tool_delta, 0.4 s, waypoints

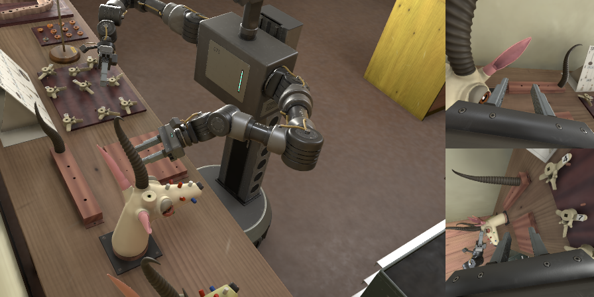R -323 982 1346, 7 50 -86, -21 85 48, 37. L -120 915 907, -87 38 -31, -33 2 95, 48. Base. Camera 1162, 9 68 72, 99 -13 0

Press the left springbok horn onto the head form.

R499499500 L467625592480500508500 B500500500
